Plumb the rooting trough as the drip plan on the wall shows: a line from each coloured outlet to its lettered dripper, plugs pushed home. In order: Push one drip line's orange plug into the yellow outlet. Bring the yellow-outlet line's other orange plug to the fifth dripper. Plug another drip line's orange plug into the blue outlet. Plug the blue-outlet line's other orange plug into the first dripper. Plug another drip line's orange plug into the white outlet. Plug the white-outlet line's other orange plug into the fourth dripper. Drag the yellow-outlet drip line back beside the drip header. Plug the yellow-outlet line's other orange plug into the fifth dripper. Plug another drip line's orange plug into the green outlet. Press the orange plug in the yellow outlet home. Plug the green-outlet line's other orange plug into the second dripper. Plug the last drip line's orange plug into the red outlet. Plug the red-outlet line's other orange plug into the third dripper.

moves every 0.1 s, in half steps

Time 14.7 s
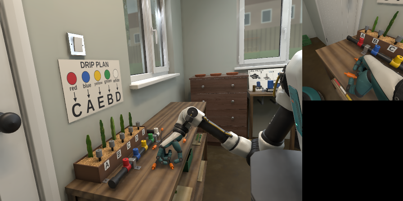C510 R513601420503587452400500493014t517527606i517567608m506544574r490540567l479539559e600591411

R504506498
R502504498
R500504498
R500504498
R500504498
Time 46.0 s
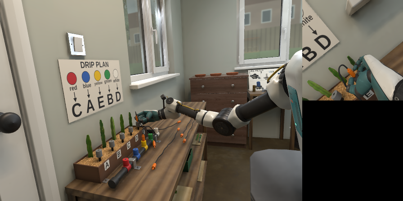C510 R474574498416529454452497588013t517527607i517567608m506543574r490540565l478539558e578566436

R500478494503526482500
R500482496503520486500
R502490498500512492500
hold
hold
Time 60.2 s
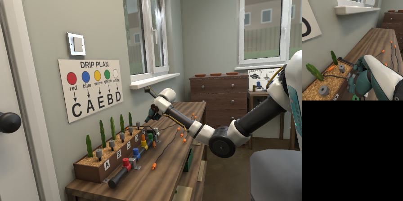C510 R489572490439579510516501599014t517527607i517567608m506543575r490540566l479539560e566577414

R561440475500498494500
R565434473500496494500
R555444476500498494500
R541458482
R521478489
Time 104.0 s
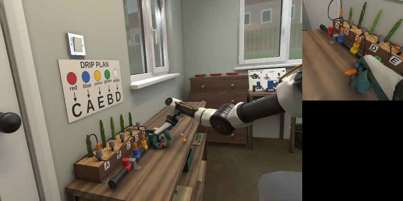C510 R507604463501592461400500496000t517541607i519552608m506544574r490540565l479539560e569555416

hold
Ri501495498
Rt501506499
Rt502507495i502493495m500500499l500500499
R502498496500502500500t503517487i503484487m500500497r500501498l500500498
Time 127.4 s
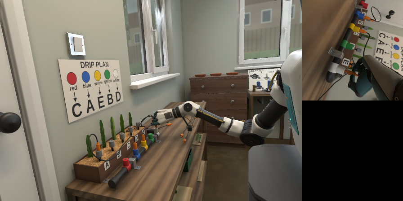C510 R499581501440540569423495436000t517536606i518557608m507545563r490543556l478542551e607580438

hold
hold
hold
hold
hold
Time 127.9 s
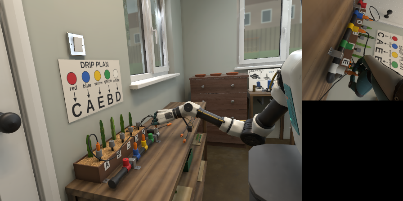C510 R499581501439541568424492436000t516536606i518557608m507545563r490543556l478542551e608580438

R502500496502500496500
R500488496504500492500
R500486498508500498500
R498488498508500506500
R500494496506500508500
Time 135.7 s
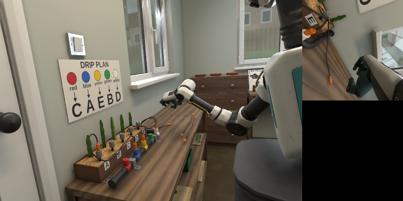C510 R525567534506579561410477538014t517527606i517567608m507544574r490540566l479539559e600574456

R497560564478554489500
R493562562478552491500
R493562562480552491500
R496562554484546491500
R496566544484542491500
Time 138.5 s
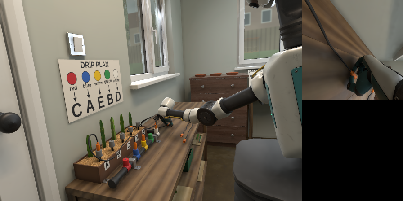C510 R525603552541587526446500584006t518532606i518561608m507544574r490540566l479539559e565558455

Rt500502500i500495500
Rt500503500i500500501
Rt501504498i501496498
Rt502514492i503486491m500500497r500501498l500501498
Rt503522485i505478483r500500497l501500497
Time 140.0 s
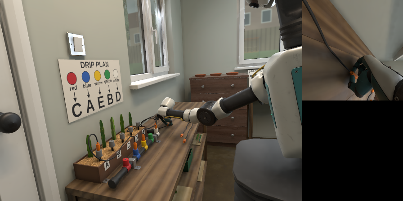C510 R525603552541587526446500584001t517534606i519557608m507544563r490541557l478541551e565558455

R502490496t502512494i502487492l500501499
R502480496t502514492i502485490r500502499
R502462496t502512494i501487492
R502444498i501487492
R498428490498500504500
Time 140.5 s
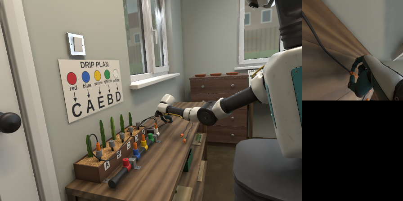C510 R525598552541587526446500584001t517535606i522557608m507545562r490543556l478542550e566559455

R493414480493500512500
R486410461487500523500
R480416445479502533500t503513493i503486491
R473418431472502543500t503516491i504484489
R469418423468502549500t503519489i504482487
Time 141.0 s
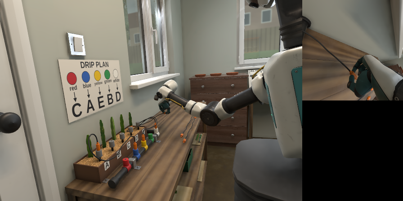C510 R519578541518598512446499584002t519534606i518557608m507545562r490543556l478542550e570560457

R468414418466500553500t503521487i505480485
R468414416464500552500t503523485i506478483
R466416414464502552500t503525483i506476481
R464420414464502552500
R460428414464502552500
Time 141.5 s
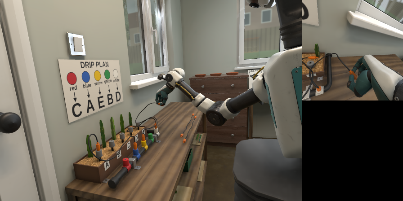C510 R509559520475596485447499585001t520535606i519556608m507545562r490543556l478542550e578561460

R452440414464502554500t502525483
R442460415464502554500
R430480415464502554500
R422498416466500555500
R414512416466500553500
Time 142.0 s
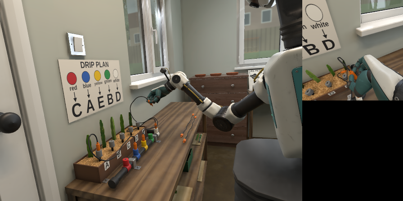C510 R494552501441573464448500586001t520535606i518557608m507545562r490543556l478542550e585568458

R412518418468502551500
R410520418468502551500
R413524420470502549500
R419530426470502547500
R437540441476502537500
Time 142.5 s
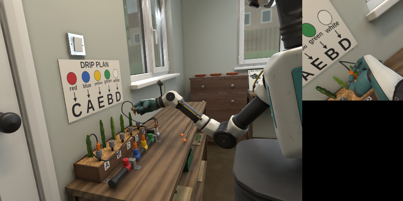C510 R470557481418529450449502586001t520535606i518557608m507545562r490543556l478542550e579581440

R458554460483502527500t501525483i506476480
R479556479491502516500
R492548490496500508500t500521486i505479483
R498526496t500517490i504482487m500501499r499501498l500501499
R500512496t499513493i503485490m500501498
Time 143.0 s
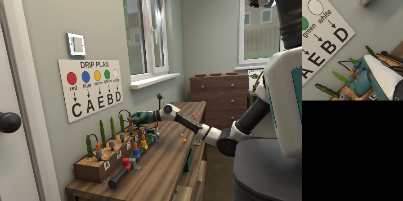C510 R466567477416517449449502586002t519535606i519557608m507546562r490543555l478543550e579586432

Rt500511494i503487491m500500499r499501499
Rt500511494m500500501l500499501
R500494498
Rm500500501r500500501
hold
hold
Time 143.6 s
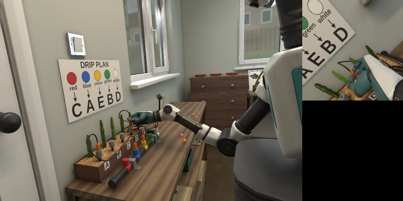C510 R466568477416517449449502586002t518534606i518557608m507546562r489544555l477542550e579586432

R498498498512500497500
R496502500524500491500
R496504500522500493500
R500506498
R502510496
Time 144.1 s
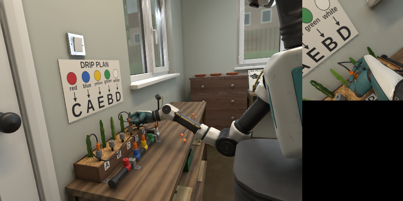C510 R465569478416526452449494586002t518534606i518557608m507546562r489544555l477542550e578586431

R502512496
R500512496504500502500
R502512496508500502500
R502512496t500514493i503485489
Rt500517491i504483487
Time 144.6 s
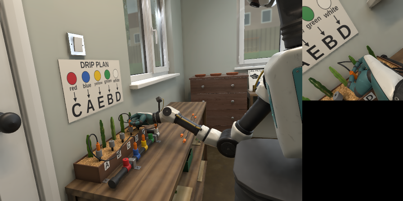C510 R465571477416527453449490585002t519534606i519557608m507546562r489544555l477542550e579586431

R500508498500500500500t500519489i504481485
Rt501522487i504479483
Rt501524485i505477481
Rt502525484i506476480
hold
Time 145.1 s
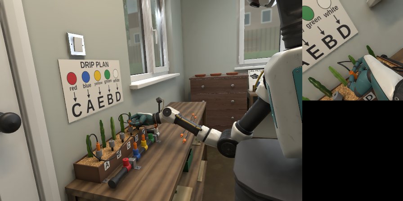C510 R465572477416526453449490585002t519534606i519557608m507546562r489544555l477542550e579586430

hold
hold
hold
R502510496506500500500
R502520496518500501500
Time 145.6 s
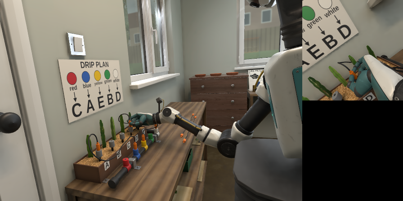C510 R465572477416527454449487585002t519535606i519557608m507546562r489544555l477542550e579586430

R502532498528500499500
R502544500532498499500
R502548500526498497500t501525482i506476481
R502544500514498497500
hold
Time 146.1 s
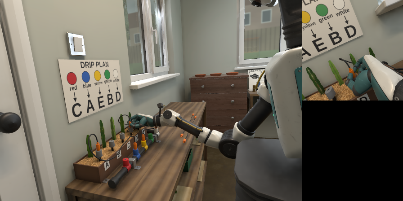C510 R465575478415534459449469580000t526537605i519557607m507546562r489544555l477542550e580587430

hold
hold
R500514496498500498500
R500500498500500500500t496518489i504481487
R500498498t498506497i501492497
Rt500499500i500501500
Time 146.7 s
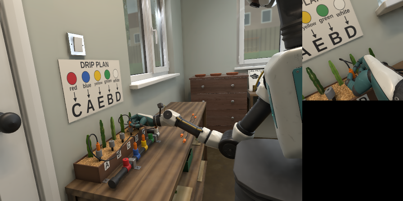C510 R465575478415534460449469580001t527536605i518557608m507546562r489544555l477542550e580587430

R500500496t501497500i500503500
Rt500496500i499505500
Rt497490501i499510499m500499505r500498504l501498503
Rt492491502m500499506r500497506l501499503
Rt492496501i499504500m500500506r501497505l501499504
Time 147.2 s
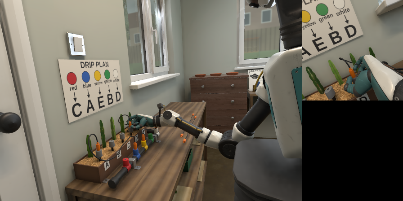C510 R465575478415534459449469580016t522526606i517568607m507545567r490541560l478541553e580587429

R504494498m500500506r500499505
R512488503t497501500m500499505r500500504l501498504
R522476507i500499500m500499504
R537460516r500500502l501499503
R549450520500502498500l500500502
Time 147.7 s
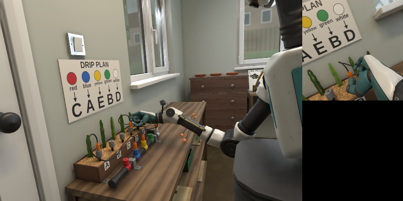C510 R470571480415534460449469580014t517526606i517567608m507544574r490540565l479539558e583588432

R547454518498508492500r500500501
R536462512495518484500
R526470505493528474500
R520470501493536468500
R520470501492540464500
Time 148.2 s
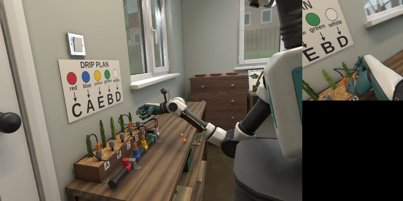C510 R478563483416548475462481590014t517527606i517567608m507544574r490540566l479539559e584588431

R520470503492542462500
R522472503490544460500
R520472503492544460500
R518474501492540462500
R516474501492538464500
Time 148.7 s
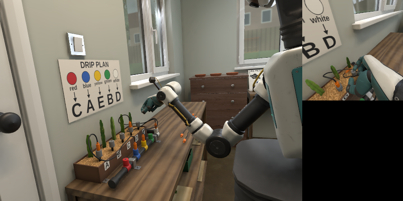C510 R484558486430571497491496600014t517527606i517567608m507544574r490540566l479539559e564582423

R514478501493532468500
R510482498495524476500
R504488498497512486500
R502494496498504494500
hold
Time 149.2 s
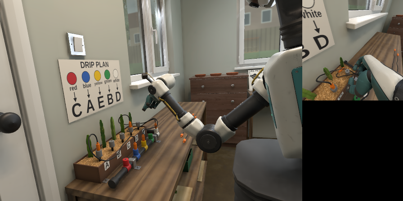C510 R486556486441581503505500600014t517527606i517567608m507544574r490540566l479539559e554575421

R500496496
hold
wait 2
R504498500502490498500
R506498500504478498500
R512500503506464496500
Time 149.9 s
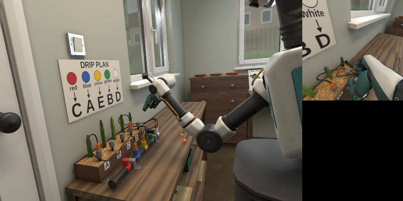C510 R486557486441581501501499600014t517527606i517567608m507544574r490540566l479539559e556575422

R516500503506454494500
R518500505508446492500
R518498505508442492500
R516500503508440492500
R516500503506440492500
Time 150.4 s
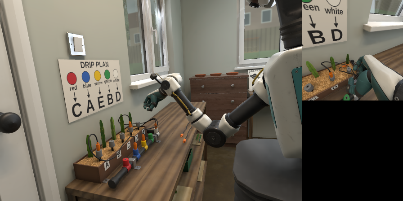C510 R490558487451585482457494590014t517527606i517567608m507544574r490540566l479539559e568576438

R516500503506440494500
R518498503508440494500
R516500503508440494500
R516500503508440492500
R514506503506440492500
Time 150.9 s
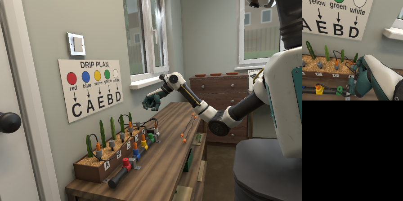C510 R494559488469589467419493558014t517527606i517567608m507544574r490540566l479539559e578570453

R516510503508440492500
R516520503508440494500
R516526503508440494500
R516532503506444492500
R514532503506448492500
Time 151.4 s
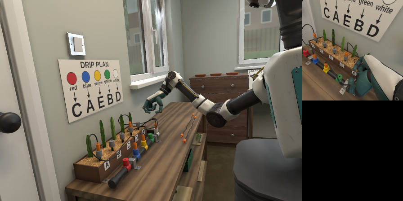C510 R499565489492593463401497512014t517527606i517567608m507544574r490540566l479539559e577562459

R512526501506456494500
R510516500506468496500
R506506498504482498500
hold
hold
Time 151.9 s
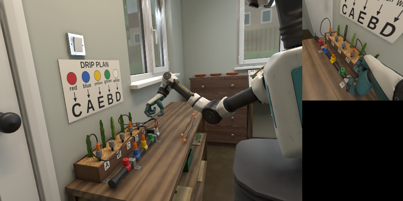C510 R501569489504594466401500488014t517527606i517567608m507544574r490540566l479539559e573559460

hold
hold
R502508496
R504518496
R504528496
R504526498
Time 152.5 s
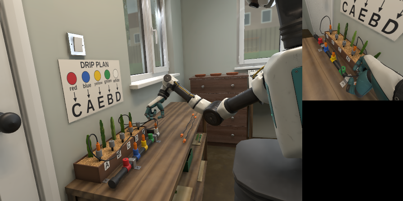C510 R501574489504594466401500488014t517527606i517567608m507544574r490540566l479539559e574560459

R502522498
R502514496
R502506496
Rm499500501
hold
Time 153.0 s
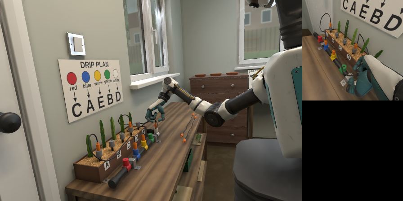C510 R502577489504594466401500488014t517527606i517567608m506544574r490540566l479539559e576562458

Rt500505500i501495500
hold
Ri500495500
Rt500502500i500495500
Ri500495500
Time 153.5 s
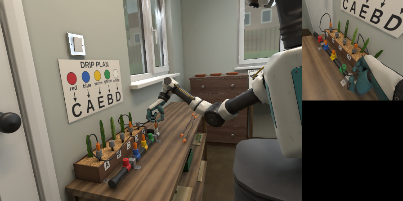C510 R502577489504594466401500488005t517532607i518560608m506544574r490540566l479539559e576562458

Rt500502500i501495500
Rt500503500i501495500
Rt500504500i501495500
Ri500495500
Rt500503500i500495499
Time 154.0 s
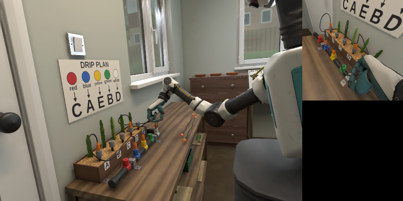C510 R502577489504594466401500488000t517536607i519554608m506544574r490540566l479539559e576562458

Rt500503500i500495499
Rt500503499i501495498
Rt500505500
hold
Rt500506499
Rt501506496i501494496m500500499
Rt503516488i504485488m501500497r500500497l500501498
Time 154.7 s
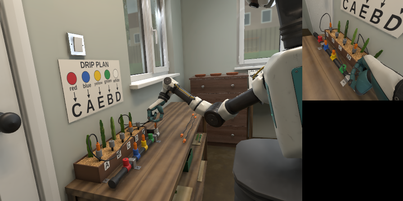C510 R502577489504594466401500488000t517539608i519551608m506544574r490540566l479539559e576562458

Rt505525480i506477480l501500497
Rt504522483i505480483l501500498
Rt502509493i502494493m500500501r500500501l501500501
Rt500494499i499509499m499500502r500500502l500500502
Rt500488502i498515501r500500502
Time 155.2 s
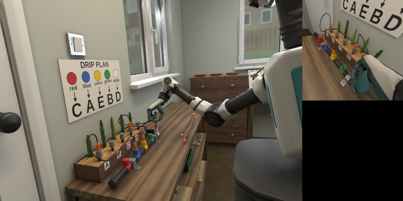C510 R502577489504594466401500488000t517542605i520549606m507544572r490540564l479539558e575562458

Rt500488503m500500502l500500502
Rt500493501r500500501l500500501
hold
Rt500500499m500500501
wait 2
R500500498
R500508498m499500500
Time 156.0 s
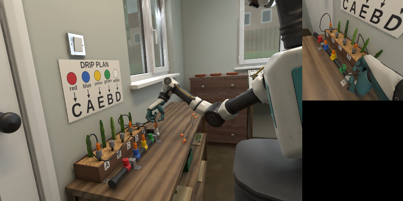C510 R502577489504594466401500488009t517530606i518563608m507543575r490540566l479539559e576562458

R500510496
R502506496500500498500
hold
hold
R500496498
Rt500505500i500495500
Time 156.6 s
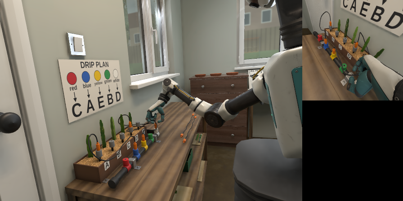C510 R502579489505594466401501488009t517530606i518563608m506543575r490540566l479539559e575563458

hold
Ri501495500m501500500
Rt500502500i501495500
Ri501495500
Rt500497500i500495500
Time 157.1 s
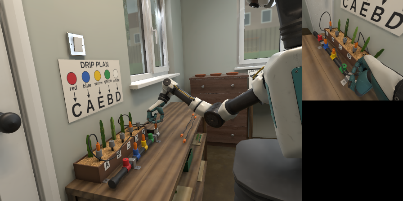C510 R502578489505594466401501488000t517535606i519555608m507543574r490540566l479539559e575562458

Ri500495499
Rt500497500i500495499
Ri501495499
Ri500498500
Rt501508497i501495497m500500499r500500499l500500499
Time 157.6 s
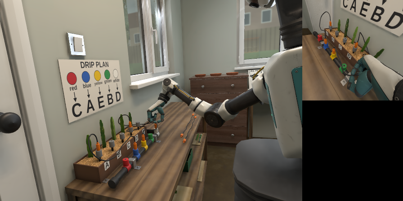C510 R502578489505594466401501488000t517532606i520549607m507543574r490540566l479539559e575562458

Rt502518491i503487490m500500497r500500497l500500498
Rt503525484i505481482m500500497l501500497
Rt504526482i506479480m500500497r500500497
Rt504525482i506479480m500500497r500500497l501501497
Rt504525482i506478479m500500497
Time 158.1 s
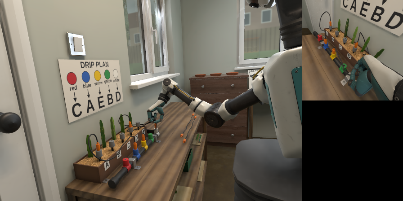C510 R502578489505594466401501488000t518539606i520547607m507543569r490540562l479540555e575562458

Rt504525481m500500497r500500497l500500498
Rt504526480m500500497l500500498
R504496494m500500497r500501497l500500498
R507492488m500500497l500501498
R511490480m500500497r500501498
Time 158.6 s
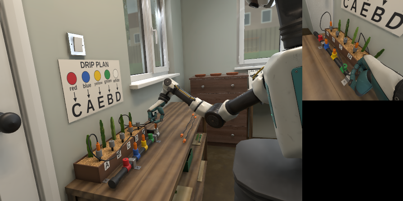C510 R502578489505594466401501488000t518539606i520548607m507544565r490541558l479540553e576563458

R513486473500500502500m500501498r500501498l500501499
R516488463l500501499
R518488457r499501499
R520492449r499501499
R520496447
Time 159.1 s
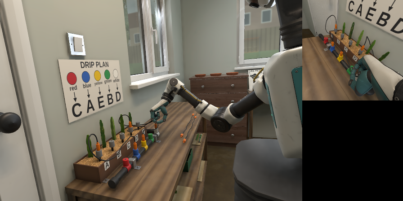C510 R506576479504594466401500488000t518539606i520548607m507545563r490543556l478542551e582568457

R518500445
R518502445
R518504445t501508495i501495495m500501498r500501499l500501499
R518504447t501506496i501497496m500501497r500501498l500501498
R516504453t501504496i501499497r500501498
